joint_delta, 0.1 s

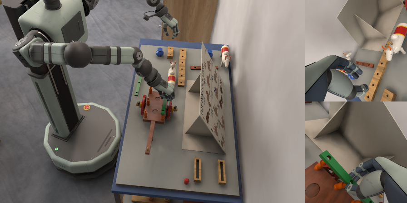R joints 117 12 51 89 42 6 -25, 593 -42 156, -1 -1 -100, 97 23 -1, 12, tips 12 26 105, 20 51 106, 5 51 105, -9 35 50. L joints 159 30 -17 127 -4 11 -39, 466 333 183, 8 0 -100, -99 8 -8, 22, tips 12 -22 104, 20 -57 106, 5 -57 105, -8 -34 56. Torso joints 736. Base. Camera 859 -834 1171, -24 58 -78, 92 40 2

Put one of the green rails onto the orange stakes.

R496499498501497505500488t501508498i499496499m500496498r500500500 Lt500501500i500499500m500500500r500500500 B500500500
